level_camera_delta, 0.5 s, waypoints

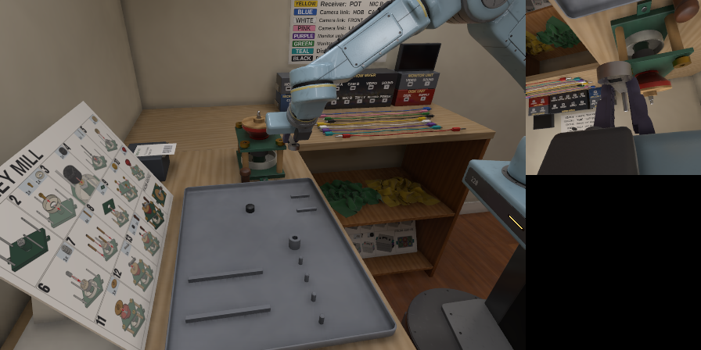R 79 294 691, -9 80 59, -99 1 -15, 15. Camera 451, 0 50 86, 100 0 0

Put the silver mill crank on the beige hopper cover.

R421431660501501500495
